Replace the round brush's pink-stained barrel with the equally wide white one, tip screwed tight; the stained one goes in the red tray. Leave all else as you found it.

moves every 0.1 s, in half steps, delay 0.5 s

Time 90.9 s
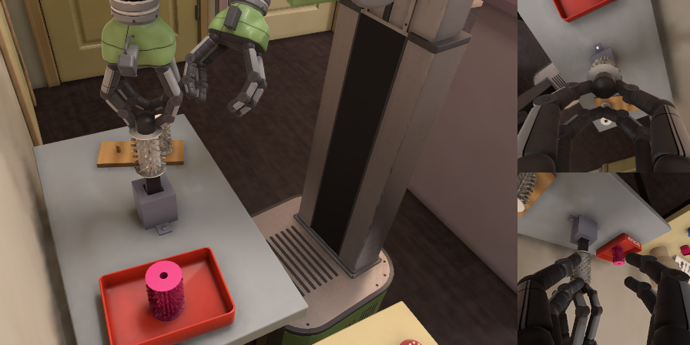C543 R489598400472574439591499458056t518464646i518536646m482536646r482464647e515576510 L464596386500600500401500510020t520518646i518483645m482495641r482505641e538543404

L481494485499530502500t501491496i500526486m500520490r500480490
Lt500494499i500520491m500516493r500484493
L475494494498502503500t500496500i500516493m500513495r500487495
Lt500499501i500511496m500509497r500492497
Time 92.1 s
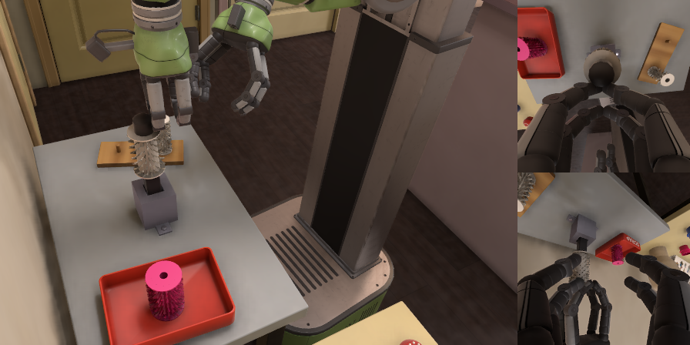C543 R489597399472574439591499458056t518464646i518536646m482536646r482464647e515575510 L472597383502600501466499594000t518506643i518493644m482493644r482507644e542545404

hold
hold
hold
L500500500500500500500
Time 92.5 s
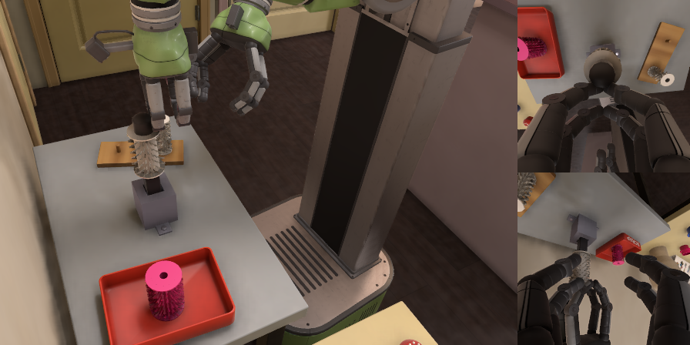C543 R490597400472574439591499458056t518464646i518536646m482536646r482464647e515575510 L472597383502600501466500594000t518506643i518493644m482493644r482507644e543545404

hold
hold
hold
hold
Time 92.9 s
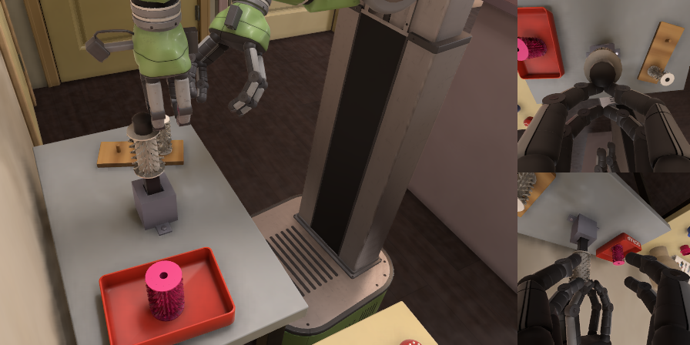C543 R489597400472574439591499458056t518464646i518536646m482536646r482464647e515575510 L472597384502600501466499594000t519507644i518493644m482493644r482507644e543545405

Lt500502501i500501500m500500499r500500499
Lt500509501i500493501m500492501r500508501
Lt500516502i500484502m500484502r500516502
Lt500517503i500483503m500483503r500517503
L500500500t500514503i500483503
Lt500505501i500493501
Li500496500
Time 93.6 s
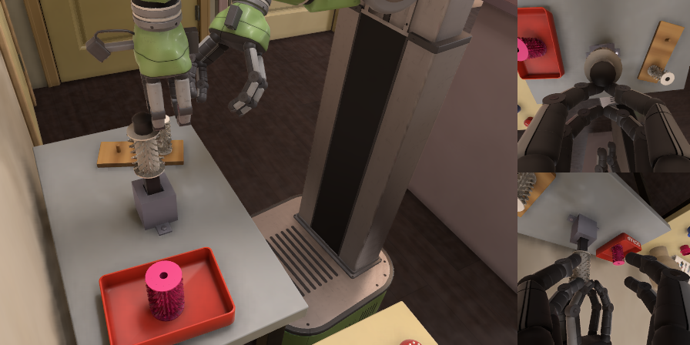C543 R489597400472574439591499458056t518464646i518536646m482536646r482464647e515575510 L472597384502600501467499594000t519507644i518493644m482493644r482507644e544545405

Li500498500m500499500
hold
hold
Lt500499500i500500501
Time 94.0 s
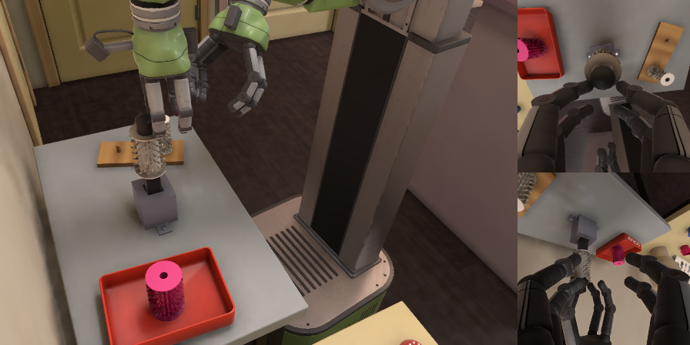C543 R489598399472574439591499458056t518464646i518536646m482536646r482464647e515575510 L472597383502600501467499594031t519525647i518477646m482477647r482523646e543545405

hold
L502500501498500503500
L503502499
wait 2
Li500499500
Li500500499
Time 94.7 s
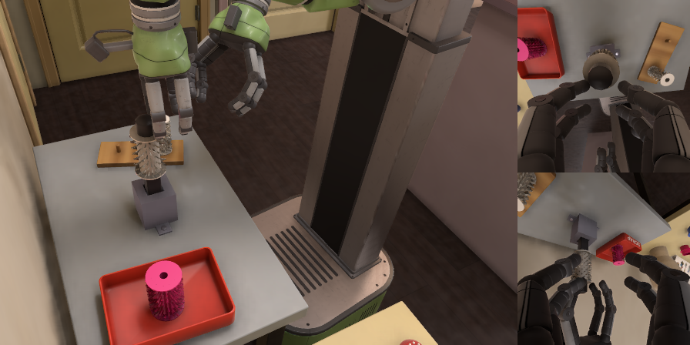C543 R489598399472574439591499458056t518464646i518536646m482536646r482464647e515575510 L472597383502600501466500594035t519525647i518474647m482475647r482525647e543545405

L492498497499496502500t500502500i500498500m500498500r500502500
L478492493499490502500i500497500
L473488494499478502500
L476492497500462500500i500499500
L482496498500456500500
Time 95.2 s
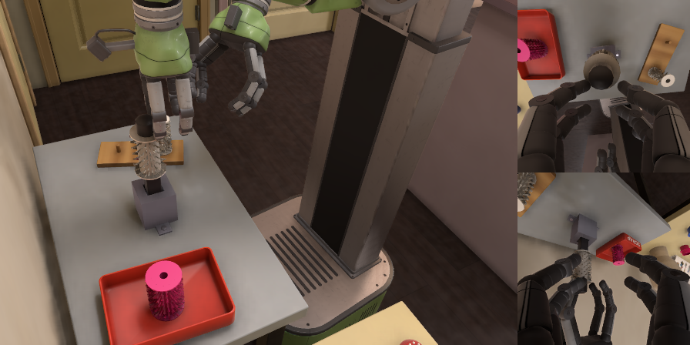C543 R489598400472574439591499458056t518464646i518536646m482536646r482464647e515575510 L472597383501600500466500594034t519525647i518475647m482475647r482525647e544545405

L486498500500456500500t500498500m500501500r500499500
L490498501499468502500t500493500i500506500m500507500r500494500
L497498501499484502500t500488500i500512500m500512500r500488500
Lt500494500i500512500m500511500r500489500
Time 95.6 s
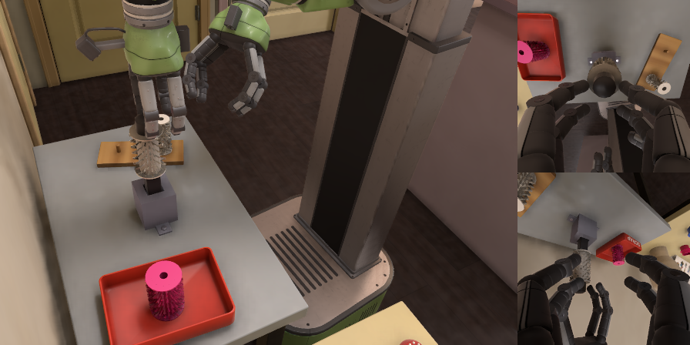C543 R489598399472574439591499458056t518464646i518536646m482536646r482464647e515575510 L468596382500600500459500591038t519527647i518473647m482473647r482527647e541545404

Lt500494500i500505500m500506500r500494500
Lt500498499m500502499
Lt500493498i500507497m500508497r500492497
Lt500489496i500514495m500514495r500486495
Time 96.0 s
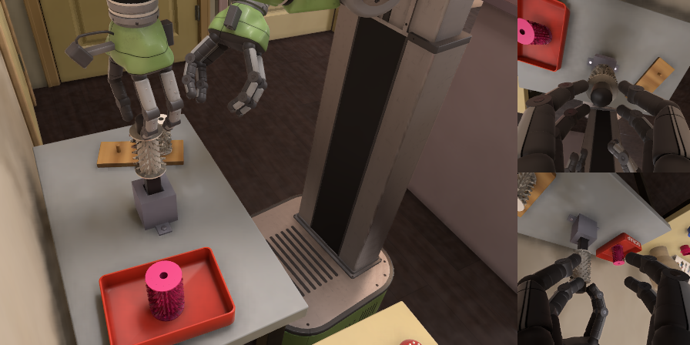C543 R489598399472574439591499458056t518464646i518536646m482536646r482464647e515575510 L464595382500600500434500575035t519524647i518474647m482475647r482525647e537546403

Lt500493498i500510497m500509497r500491497
L502498501t500498499i500503499m500502499r500498499
Lt500498500i500502500m500500501r500501501
Lt500499500i500502500m500500501r500501501
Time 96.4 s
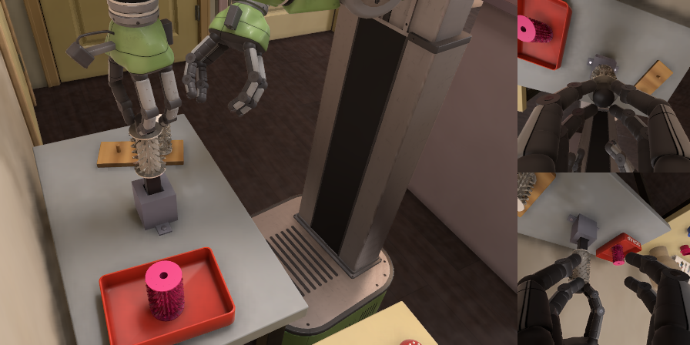C543 R489597399472574439591499458056t518464646i518536646m482536646r482464647e515575510 L464595382500600499433500574017t519516647i518483647m482485647r482516647e537546403

Lt500499500i500501500
Lt500500499i500500499m500501499r500499499
Lt500501499i500499499m500499499r500500499
Lt500502499i500498499m500498499r500502499
Lt500503500i500498500m500497500r500503500
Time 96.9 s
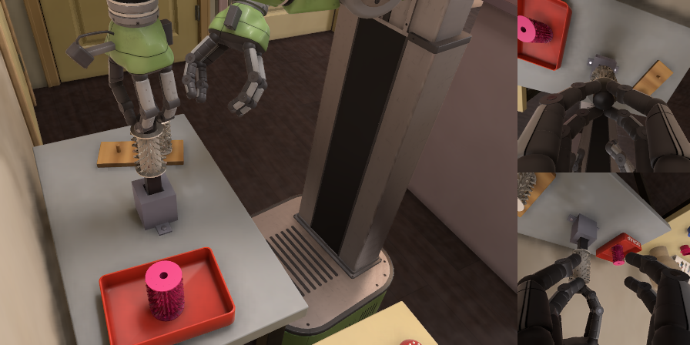C543 R489598399472574439591499458056t518464646i518536646m482536646r482464647e515575510 L464595382500600499433500574006t519510646i518488645m482492645r482508644e537546403

Lt500504500i500497500m500496500r500504500
Lt500510501i500489501m500487501r500511501
Lt500511501i500484501m500482501r500514502
Lt500509501i500484501m500482501r500512502
Li500494501m500493501r500508502
Li500501501m500500501
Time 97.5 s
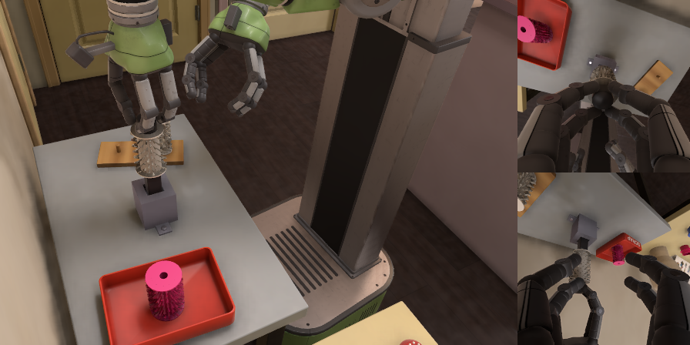C543 R489598399472574439591499458056t518464646i518536646m482536646r482464647e515575510 L464595382500600499433500574011t519513645i518486645m482490644r482510644e537546403

hold
L505500503i500503500
L510500506502500501500t500501500
L515498510
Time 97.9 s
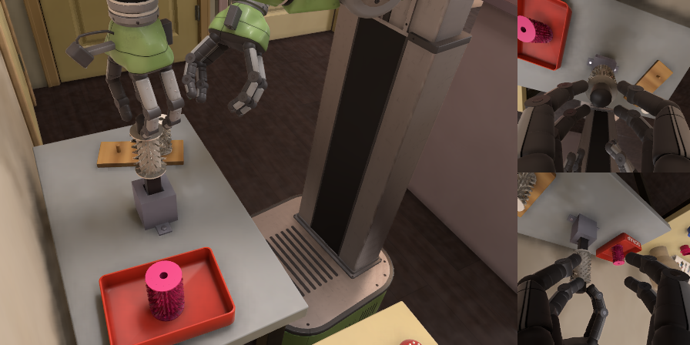C543 R489598399472574439591499458056t518464646i518536646m482536646r482464647e515575510 L464595382500600499433500574039t519525646i518470646m482471646r482524646e537546403

L518498509
L515500507
hold
hold
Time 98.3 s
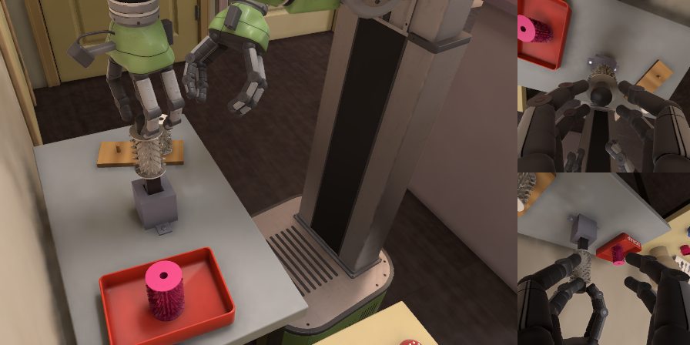C543 R489598399472574439591499458056t518464646i518536646m482536646r482464647e515575510 L465596382500600500433500574036t519526646i518473647m482474646r482526647e538546404

Lr500499500
Lt500495500i500506500m500506500r500493500
Lt500489500i500511500m500511500r500489500
L502498501t500489500i500511500m500511500r500495500
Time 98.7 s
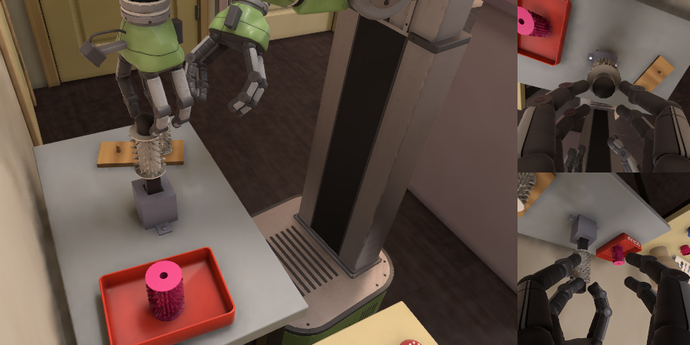C543 R489597400472574439591499458056t518464646i518536646m482536646r482464647e515575510 L467596384499600500433499574037t519526646i518474646m482474646r482526647e541547404

L503498499500502500500t500499500i500505500m500505500r500494500
L504500498500514500500t500495498i500509497m500506498r500492498
L504500498500528500500t500483493i500525489m500520491r500477490
L504500498500534500500t500472486i500538479m500533480r500466479
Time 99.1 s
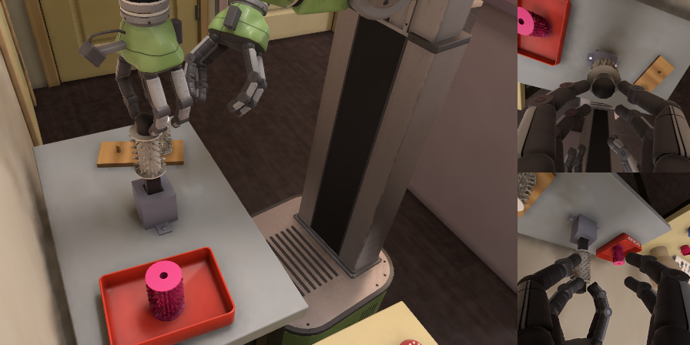C543 R489598399472574439591499458056t518464646i518536646m482536646r482464647e515575510 L467596384500600500433500574032t519524646i518476647m482477647r482522647e541547404

L505498496500534500500t499469484i500542475m500532479r500468478
L505498496500536500500m500528482r500473482
L503498495500534500500t499469484
L504498498500522500500i500542475
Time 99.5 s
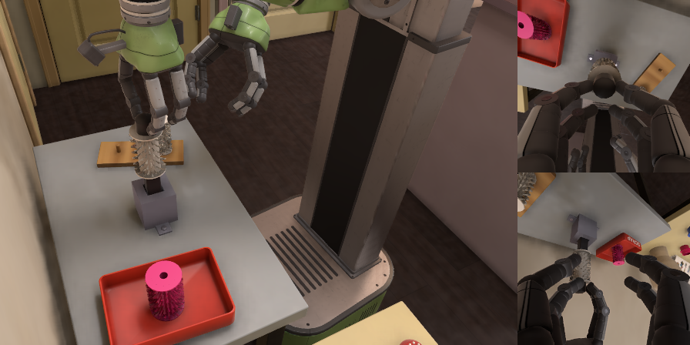C543 R489598400472574439591499458056t518464646i518536646m482536646r482464647e515575510 L467596383500600500438500578024t519520647i518480647m482486646r482513646e541546404

Lt498470484
hold
Lt497470485i501541476m500526483r500474483
Lt498477490i501533484m500520488r500480488
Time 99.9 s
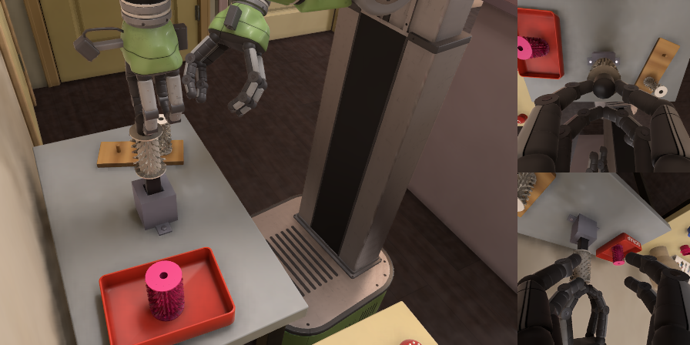C543 R489598399472574439591499458056t518464646i518536646m482536646r482464647e515575510 L468596382500600500459500591021t520518646i518481646m482495642r482504641e541545404

Lt499492497i500512496m500507497r500493497
Lt500501500i500499500m500500501r500501500
Lt500501500m500499500
L502500501t500501500i500498500m500499500r500501500
Lt500502500i500498500m500498500r500501500
Lt499505500i500495500m500492501r500508501
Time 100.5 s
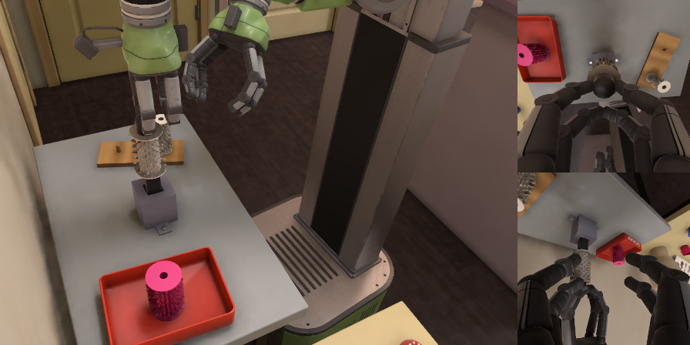C543 R489598400472574439591499458056t518464646i518536646m482536646r482464647e515575510 L468595382500600500464500593022t521519646i518481647m482495642r482505642e541545404

Lt498508500i500494500m500486503r500515503
Lt498505500i500496500m500485503r500515503
Lt499501500m500489502r500512503
L502498501t499500500i500499500m500492501r500508502
L502492501t500505500i500493500m500489501r500511501
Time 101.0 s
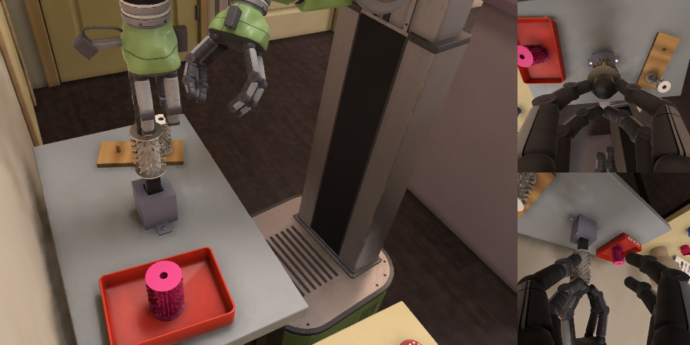C543 R489598399472574439591499458056t518464646i518536646m482536646r482464647e515575510 L468595382500600500465500594027t521522647i518478647m482492643r482507642e541545404

L502484501t500511500i500488500m500486501r500514501
L506476499499500502500t500514500i500485500m500484500r500516500e500500500
Re499504497 L509468497498500503500e506508502
Re500500500 L520464491495500508500e521514504
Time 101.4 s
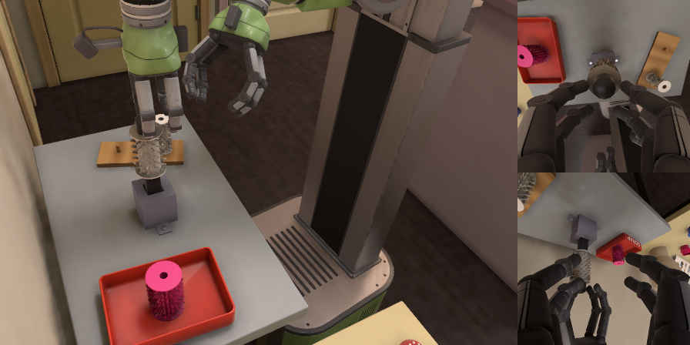C543 R489598399472574439591499458056t518464646i518536646m482536646r482464647e515575510 L468596382500600500465500594039t519528647i518473647m482477646r482522646e541545404

Re500494500 L530464483491500513500e540518509
Re500494500 L544474476487500520500e561532513
Re500494500 L554482471484500525500e578538519
L561488468481500526500
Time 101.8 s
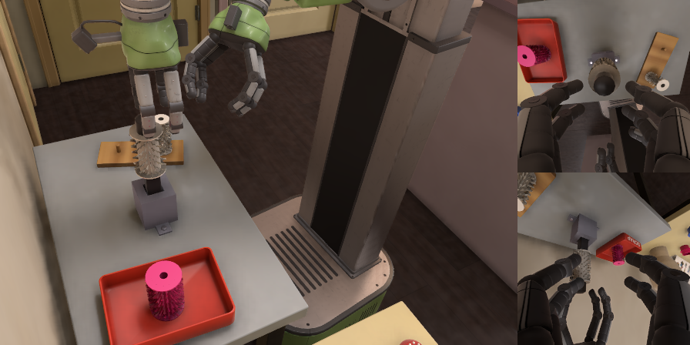C543 R489598399472574439591499458056t518464646i518536646m482536646r482464647e515576510 L468593382500600500465500594059t519538647i518463647m482463647r482537647e541544404

L560488465480500528500
L560490465482500529500
L558490466482500529500
L550492470482500524500
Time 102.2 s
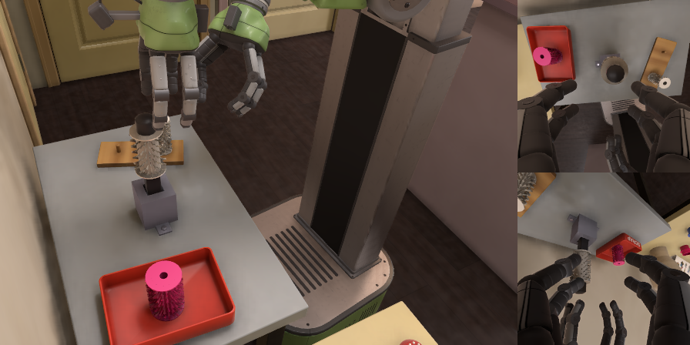C543 R489598399473574439591499458056t518464646i518536646m482536646r482464647e515575510 L474586378489599494465502594069t519543647i518457647m482457646r482543647e549549406

L541492477485500519500
L530494483490498515500
L519496489494498510500
L510498495
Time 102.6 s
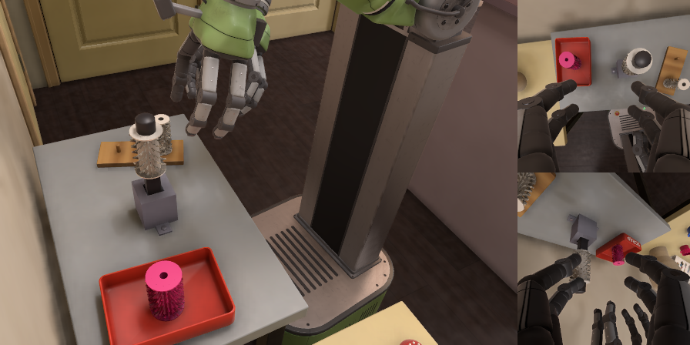C543 R489598400472574439591499458056t518464646i518536646m482536646r482464647e515575510 L486584371469593481465507593070t519543647i518457647m482457646r482543647e569556412

L503500499
hold
hold
hold
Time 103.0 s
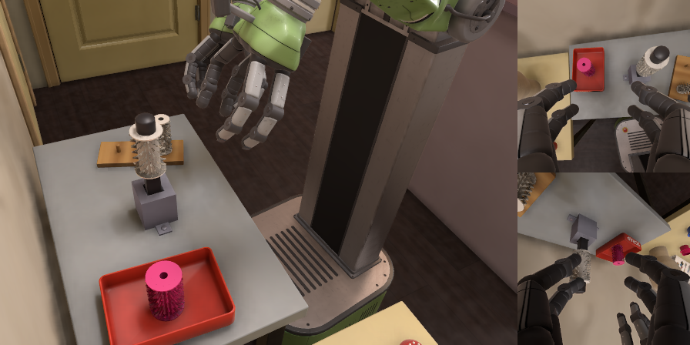C543 R489597400472574439591499458056t518464646i518536646m482536646r482464647e515575510 L495582365455584471462511592070t519543647i518457647m482457646r482543647e583560421

hold
hold
hold
hold
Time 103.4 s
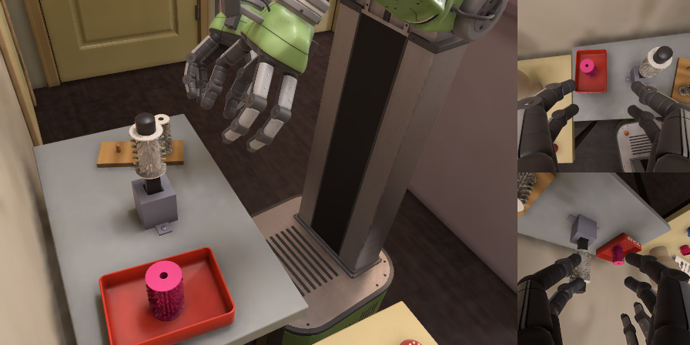C543 R489597399472574439591499458056t518464646i518536646m482536646r482464647e515575510 L496582364454584470462512592070t519543647i518457647m482457646r482543647e583560421

hold
hold
hold
hold
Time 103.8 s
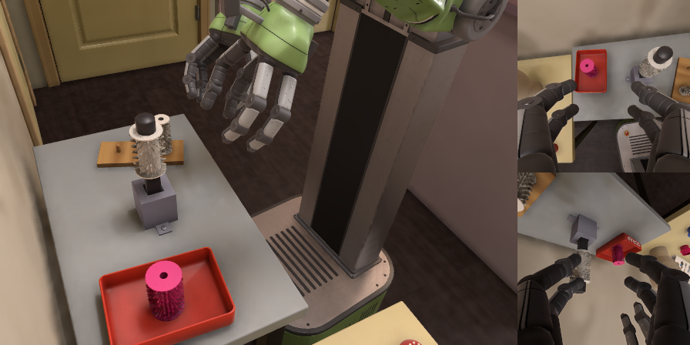C543 R489597400472574439591499458056t518464646i518536646m482536646r482464647e515575510 L496582364454584470462512592070t519543647i518457647m482457646r482543647e583560421

hold
hold
hold
hold
